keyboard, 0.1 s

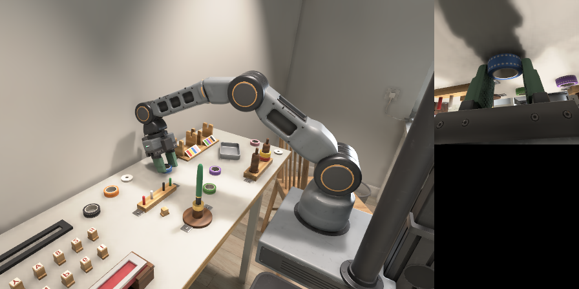R -133 468 769, 33 91 -26, 61 0 79, 40. Base. Camera 494, 3 44 90, 100 -7 0

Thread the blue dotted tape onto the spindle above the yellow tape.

> d4 r19 w1 x5
